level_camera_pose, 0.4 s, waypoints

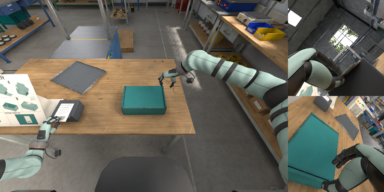R 127 443 417, 0 100 0, -94 0 34, 40, tips 13 13 104, 18 65 106, 4 66 105. L -452 526 243, 0 53 85, -1 85 -53, 0, tips 12 -32 104, 17 -43 105, 3 -44 105. Base. Head 0 48. Camera 1406, 0 80 61, 100 0 0
R532611354500600500406500534040t500500500i500500500m500500500 L387631311500553585499585447000t500500500i500500500m500500500 B500500500 E500500

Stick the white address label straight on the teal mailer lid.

Rt500501499 L387630309500553585500585447001t501492497i500506497m500504498
